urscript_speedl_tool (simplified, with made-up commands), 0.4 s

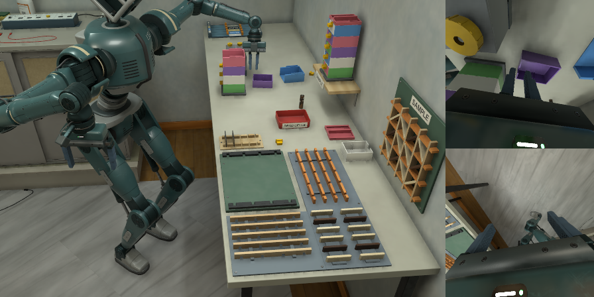R -370 714 918, 1 100 0, -100 1 9, 110. L 140 882 1886, -2 94 -34, 100 -1 -8, 19. Base. Camera 960, -1 59 81, 100 1 0

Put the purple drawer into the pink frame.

right: speedl(in_tool([0.000, 0.000, 0.000, 0.00, 0.00, 0.00]), a=5)
right: rq_move(0)
left: speedl(in_tool([-0.006, -0.003, 0.074, 0.03, 0.01, -0.01]), a=5)
left: rq_move(211)
set_base([0.000, 0.000, 0.000])
